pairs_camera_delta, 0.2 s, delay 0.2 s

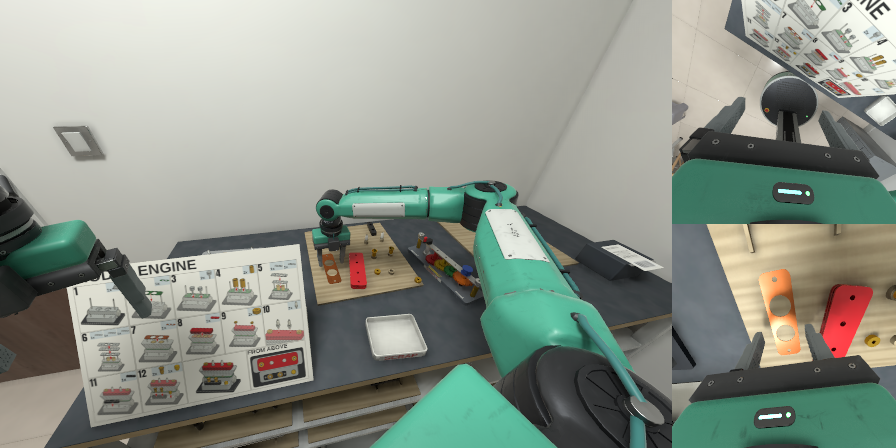R -16 121 742, -1 84 55, 97 -12 20, 60. L -294 120 255, 0 84 55, 85 -29 45, 110. Base. Head -32 33. Camera 558, 0 -84 -55

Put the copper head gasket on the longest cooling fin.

R: position x=-1 y=+4 z=+2 rotation rx=+0.1 ry=-0.1 rz=+0.0 | L: position x=+0 y=+0 z=+0 | base forward=+0 left=+0 turn_left=+0.0
